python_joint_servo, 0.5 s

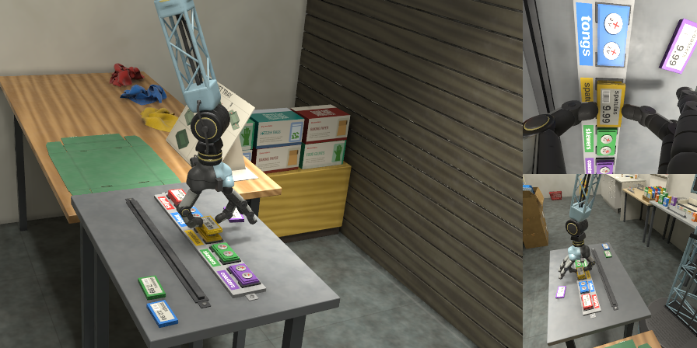R joints 23 73 -9 88 30 18 -39, 669 -336 45, 5 -1 -100, 96 -26 5, 34, tips 0 -30 158, 30 111 168, 0 28 160, -30 111 167. Torso joints 878. Camera -317 -1491 846, 65 65 -39, 73 -68 10
arm.servo_j([0.397, 1.280, -0.152, 1.540, 0.529, 0.311, -0.675])
arm.gripper.move(0.034)
arm.move_thumb(0.000, -0.030, 0.158)
arm.move_index(0.030, 0.111, 0.168)
arm.move_middle(0.000, 0.028, 0.160)
arm.move_ring(-0.030, 0.111, 0.167)
torso.move(0.878)

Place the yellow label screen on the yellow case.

arm.servo_j([0.402, 1.285, -0.150, 1.537, 0.529, 0.303, -0.677])
arm.gripper.move(0.019)
arm.move_thumb(0.000, -0.028, 0.157)
arm.move_index(0.030, 0.111, 0.167)
arm.move_middle(0.000, 0.025, 0.159)
